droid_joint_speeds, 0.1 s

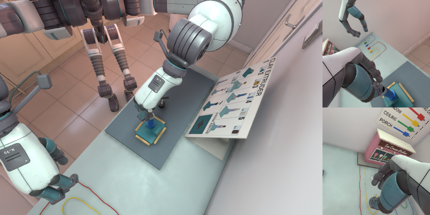R joints 152 46 -95 95 -96 74 -136, 841 -184 260, 0 0 -100, 99 12 0, 32, tips 21 32 153, 34 84 155, 9 85 155. L joints 144 47 -88 103 109 -65 -6, 730 81 217, 0 0 -100, -45 89 0, 8, tips 21 -42 153, 34 -69 155, 9 -72 154. Torso joints 275. Camera 958 1 689, -42 22 -88, 36 93 6

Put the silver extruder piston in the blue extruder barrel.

[0.00, 0.00, 0.00, 0.00, 0.00, 0.00, 0.00, 0.73, 0.000, 0.000, 0.000, 0.000, 0.000, 0.000, 0.000, 0.000, 0.000, -0.03, 0.02, 0.00, 0.02, -0.02, 0.02, -0.01, 1.00, 0.000, 0.000, 0.000, 0.000, 0.000, 0.000, 0.000, 0.000, 0.000, 0.000]
